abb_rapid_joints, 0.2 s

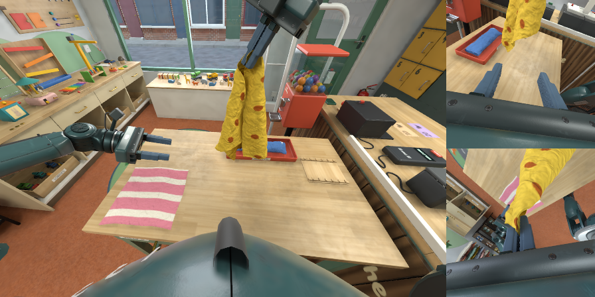R joints 125 28 -94 80 -49 84 93, 470 -40 1281, 5 44 -90, -58 -72 -39, 2. L joints 68 75 -82 106 153 -46 -86, 440 193 1041, 18 -92 -34, -98 -19 0, 60. Torso joints 434. Base. Head 2 44. Camera 111 3 1366, 72 3 -69, 4 -100 0
T_ROB_R: MoveAbsJ [125.0,27.6,-94.2,79.7,-49.0,83.6,92.6], vmax, fine, tool0;
T_ROB_R: g_MoveTo 1.8;
T_ROB_L: MoveAbsJ [67.7,74.9,-81.7,106.2,153.4,-46.4,-86.0], vmax, fine, tool0;
T_ROB_L: g_MoveTo 60.3;
Set_torso [434.0];
Set_base [0.0,0.0,0.0];
Set_head [2.1,44.0];

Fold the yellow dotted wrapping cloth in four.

T_ROB_R: MoveAbsJ [125.0,27.6,-94.2,79.8,-49.0,83.6,92.7], vmax, fine, tool0;
T_ROB_R: g_MoveTo 0.0;
Set_base [-0.1,0.2,0.0];
Set_head [2.0,44.0];
